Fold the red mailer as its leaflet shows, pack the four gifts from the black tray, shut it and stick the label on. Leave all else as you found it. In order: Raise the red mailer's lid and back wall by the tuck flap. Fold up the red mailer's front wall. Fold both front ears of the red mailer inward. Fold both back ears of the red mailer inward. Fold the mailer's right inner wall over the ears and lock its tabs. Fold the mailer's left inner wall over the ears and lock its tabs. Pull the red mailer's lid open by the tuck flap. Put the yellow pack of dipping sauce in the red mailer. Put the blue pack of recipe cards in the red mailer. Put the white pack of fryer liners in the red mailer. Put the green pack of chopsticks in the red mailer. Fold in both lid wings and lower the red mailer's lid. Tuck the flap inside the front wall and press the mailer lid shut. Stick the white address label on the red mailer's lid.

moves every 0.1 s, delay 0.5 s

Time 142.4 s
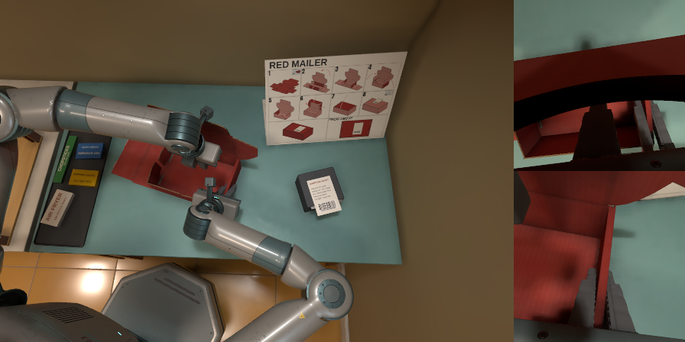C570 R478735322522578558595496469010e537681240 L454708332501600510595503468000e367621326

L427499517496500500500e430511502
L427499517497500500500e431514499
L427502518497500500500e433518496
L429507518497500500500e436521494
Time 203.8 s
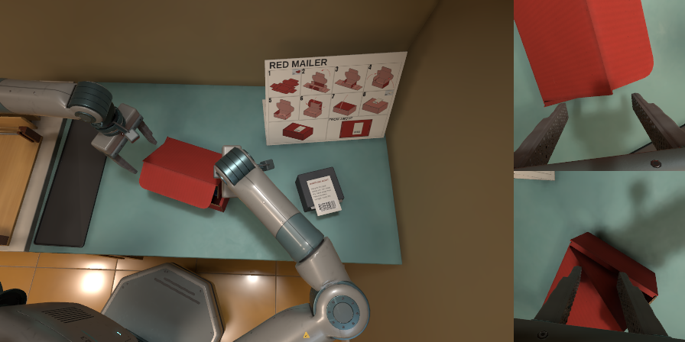C570 R477712324484595527500528404053e537657237 L415702335503600494458496409105e326640339

L502512502510500495491
L501509504514500494500
L502508506515500495480
L502507508514500495500
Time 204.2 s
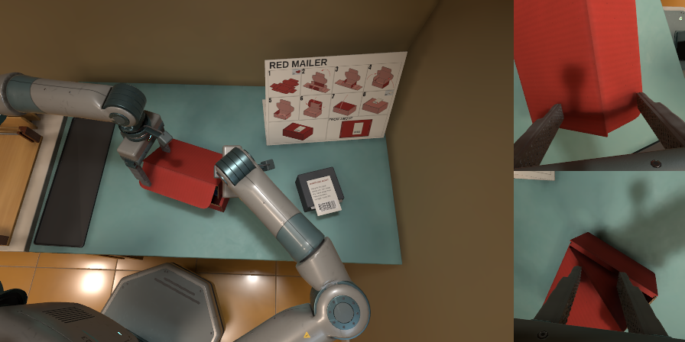C570 R477712324484595527500528404053e537658237 L429703326495599487467486407107e347637338

L503505510512500496485
L503502511509500496500
L502501509508501497490
L501505504509500497490
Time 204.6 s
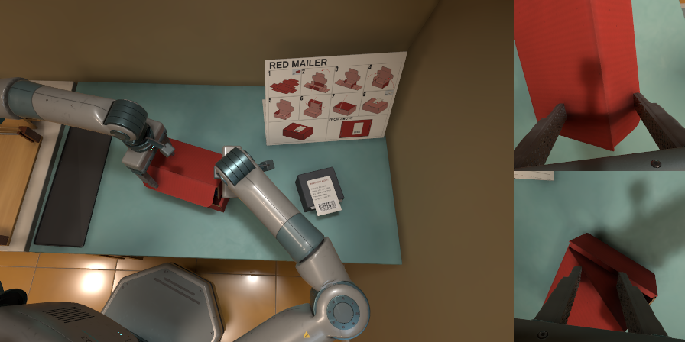C570 R477712323484595527500527404053e537658237 L429706327500600499467499406088e346636338

L499510497510500497497e500495498
L497513494510500497500
L497514493509500497500
L497511494
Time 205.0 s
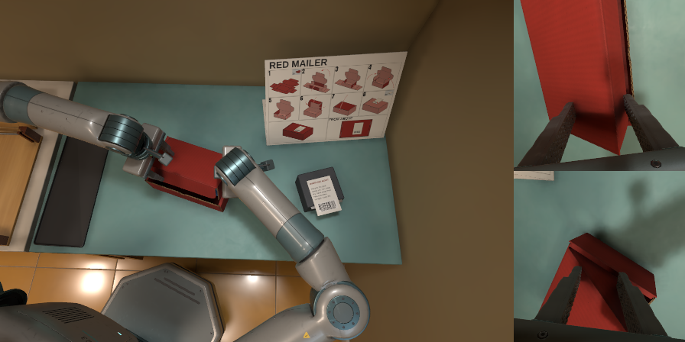C570 R477712323484595527500527404052e537658237 L431708331505599513468514406063e344634337

hold
hold
hold
hold
